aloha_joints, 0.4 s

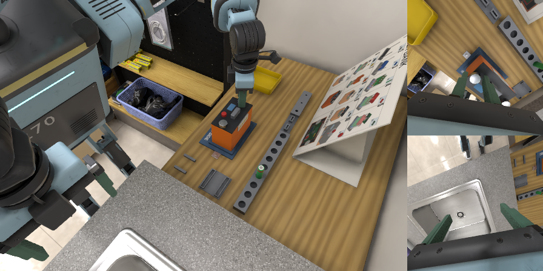R joints 136 26 -85 93 -68 104 -109, 461 -101 328, 0 0 -100, 0 100 0, 110. L joints -10 108 26 117 100 -75 -107, 402 418 127, 0 0 -100, 61 -79 0, 33. Torso joints 440. Base. Camera 701 -58 692, -42 42 -80, 76 65 -6
[-0.182, 1.889, 0.445, 2.044, 1.741, -1.313, -1.872, 0.30, 2.376, 0.455, -1.475, 1.629, -1.179, 1.812, -1.900, 1.00, 0.440, 0.000, 0.000, 0.000]

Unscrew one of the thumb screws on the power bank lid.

[-0.225, 1.869, 0.497, 2.042, 1.726, -1.334, -2.513, 0.11, 2.373, 0.455, -1.477, 1.630, -1.181, 1.810, -1.901, 1.00, 0.441, 0.000, 0.000, 0.000]
